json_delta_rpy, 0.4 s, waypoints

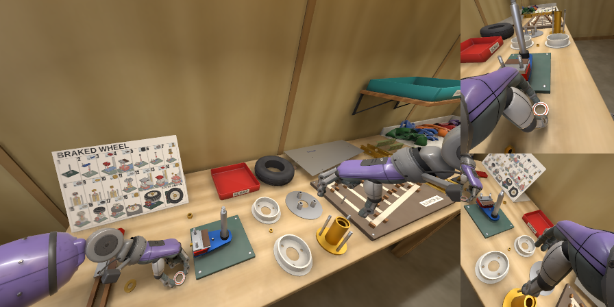R 421 -269 1069, 1 0 -100, 72 70 0, 74, tips 15 2 124, 24 91 125, 6 91 125, -10 40 66. L 338 155 834, -33 -31 -89, -68 74 -1, 15, tips 17 -26 124, 15 -67 125, 7 -45 63, -10 -43 56. Base. Head 1 33. Camera 159 1 1373, 84 2 -54, 2 -100 0

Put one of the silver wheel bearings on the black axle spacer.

{"right": {"position": {"x": 0.1, "y": 0.2, "z": 0.2}, "grip": 0.78, "thumb": {"thumb_x": 0.1, "thumb_y": 0.4, "thumb_z": 0.0}, "middle": {"middle_x": -0.1, "middle_y": 0.0, "middle_z": 0.0}, "ring": {"ring_x": 0.0, "ring_y": 0.0, "ring_z": 0.1}}, "left": {"position": {"x": 1.4, "y": -2.2, "z": 50.7}, "rotation": {"roll": 0.3, "pitch": 0.3, "yaw": -0.1}, "grip": 0.00, "thumb": {"thumb_x": -0.2, "thumb_y": -3.1, "thumb_z": -0.1}, "index": {"index_x": 0.6, "index_y": 4.1, "index_z": -0.1}, "middle": {"middle_x": 0.0, "middle_y": 1.0, "middle_z": 1.0}, "ring": {"ring_x": 0.0, "ring_y": 0.0, "ring_z": 1.0}}, "base": {"forward": 0.1, "left": 0.0, "turn_left": 0.0}, "head": {"pan": 0.1, "tilt": -0.1}}
